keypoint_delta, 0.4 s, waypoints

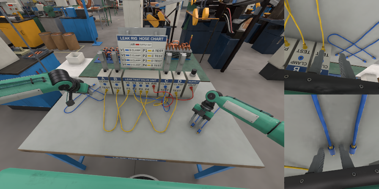R 343 623 349, -38 86 -34, 68 1 -73, 34. L -339 454 462, 4 87 50, -100 0 8, 35. Base. Camera 1461, 0 71 70, 100 0 0

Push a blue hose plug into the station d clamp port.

R499504499522500476476499525 L500500500 B500500500
